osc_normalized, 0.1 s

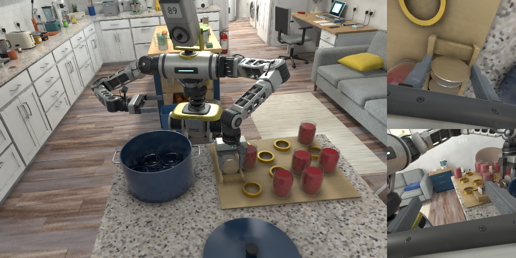R 297 -92 1130, -17 99 0, 99 17 0, 110. L 504 268 984, 1 0 -100, 30 -95 0, 66. Base. Camera 1315 364 1664, -82 -24 -53, -24 97 -7

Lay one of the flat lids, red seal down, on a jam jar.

[0.000, 0.000, 0.000, 0.000, 0.000, 0.000, -1.00, 0.012, 0.002, 0.007, 0.000, 0.000, 0.000, -0.13, 0.000, 0.000, 0.000]
